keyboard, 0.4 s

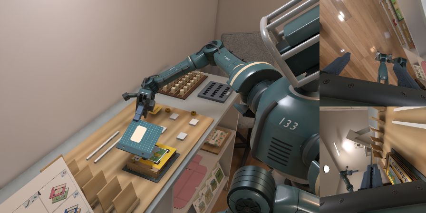R -71 689 1109, -23 20 -95, -9 97 23, 3. L 141 562 377, 0 100 0, -28 0 96, 110. Base. Camera 827, 1 49 87, 100 -2 0

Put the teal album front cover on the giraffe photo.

R> d47 f31 s5 k1 e10 l8 x3
